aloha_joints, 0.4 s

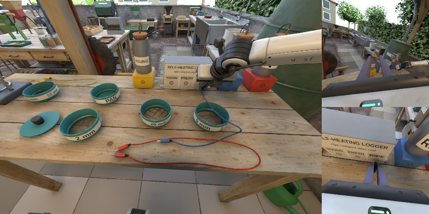R joints 121 28 -125 97 -105 51 73, 635 -139 912, 64 4 -77, 6 -100 1, 12. L joints 169 101 -114 105 123 -66 -173, 425 394 1247, 80 -59 -10, -51 -76 41, 30. Torso joints 244. Base. Camera 151 9 1217, 71 8 -70, 11 -99 0
[2.956, 1.771, -1.987, 1.830, 2.149, -1.150, -3.014, 0.24, 2.116, 0.497, -2.174, 1.700, -1.824, 0.896, 1.274, 0.09, 0.244, 0.000, 0.000, 0.000]

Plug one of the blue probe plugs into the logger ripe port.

[2.955, 1.771, -1.989, 1.829, 2.150, -1.149, -3.015, 0.24, 2.108, 0.497, -2.171, 1.688, -1.826, 0.887, 1.272, 0.00, 0.244, 0.000, 0.000, 0.000]
